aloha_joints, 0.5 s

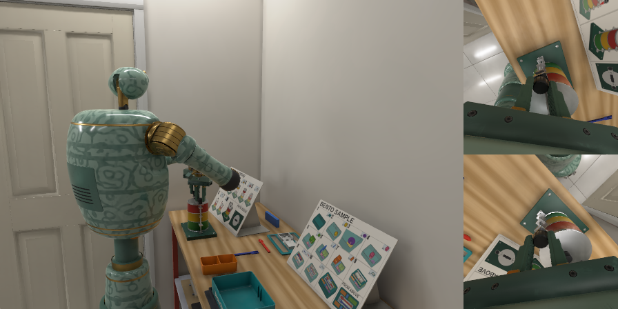R joints 52 21 -67 104 102 -129 99, 385 -70 1045, -1 0 -100, -32 95 0, 24. L joints 52 7 -56 79 93 -131 -59, 465 39 1045, 0 0 -100, 32 -95 0, 25. Torso joints 507. Base. Camera -785 -1116 1539, 80 58 -17, 59 -81 0
[0.913, 0.129, -0.979, 1.387, 1.628, -2.294, -1.034, 0.22, 0.907, 0.374, -1.171, 1.809, 1.778, -2.252, 1.722, 0.22, 0.507, 0.000, 0.000, 0.000]

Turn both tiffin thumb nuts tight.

[0.917, 0.133, -0.986, 1.388, 1.632, -2.287, -0.732, 0.36, 0.891, 0.363, -1.152, 1.805, 1.779, -2.286, 1.431, 0.36, 0.507, 0.000, 0.000, 0.000]
